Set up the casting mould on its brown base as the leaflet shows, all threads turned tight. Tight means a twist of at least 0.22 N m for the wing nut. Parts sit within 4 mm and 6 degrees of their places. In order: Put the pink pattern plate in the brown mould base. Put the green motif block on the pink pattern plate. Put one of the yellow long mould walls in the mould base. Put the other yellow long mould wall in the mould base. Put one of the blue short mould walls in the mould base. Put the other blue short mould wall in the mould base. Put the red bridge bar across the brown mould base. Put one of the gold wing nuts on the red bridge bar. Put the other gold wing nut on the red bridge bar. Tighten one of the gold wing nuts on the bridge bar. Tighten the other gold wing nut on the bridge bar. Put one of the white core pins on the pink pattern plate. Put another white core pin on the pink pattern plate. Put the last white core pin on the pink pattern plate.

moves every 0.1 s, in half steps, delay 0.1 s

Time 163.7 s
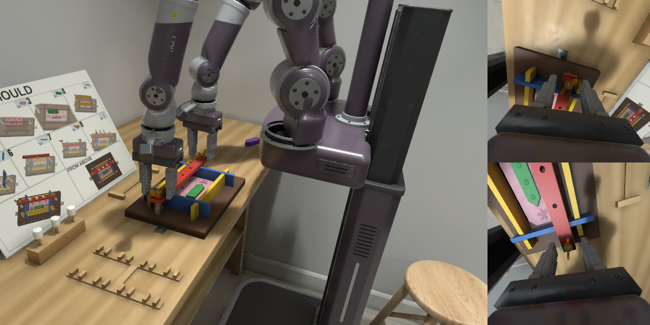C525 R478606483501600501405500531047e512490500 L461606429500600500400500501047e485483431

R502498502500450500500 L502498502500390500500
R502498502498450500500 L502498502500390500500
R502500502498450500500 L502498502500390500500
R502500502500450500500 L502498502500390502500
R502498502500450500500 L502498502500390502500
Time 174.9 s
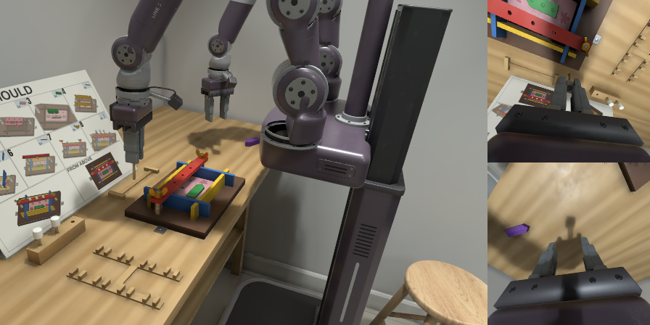C525 R484595535500600500425500434047e520479530 L450590442499600499487499401014e493475439

L576488583
L578488583
L575490577
L557506561
L538522541
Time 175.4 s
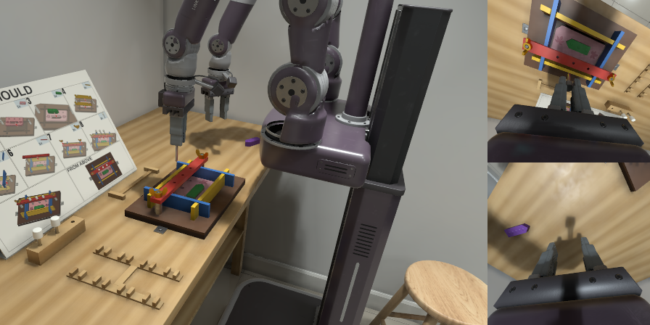C525 R484595535500600500425500434047e520479530 L470587463499600499487499401014e505471448

L521524520
L508518506
L502508502502498500500
L502502500
hold
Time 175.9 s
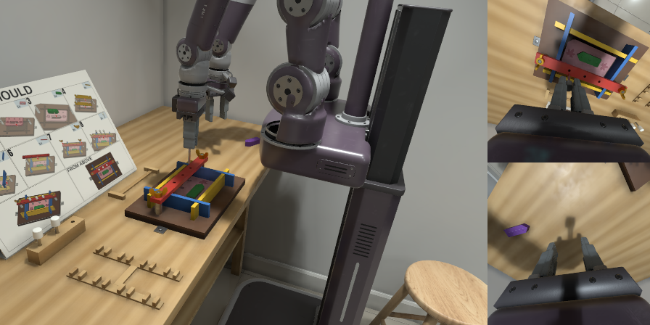C525 R484595535500600500425500434047e520479530 L473592467500600500487500401014e503473450

hold
hold
L506506499
L510512498500502500500
L508512498
L504510499
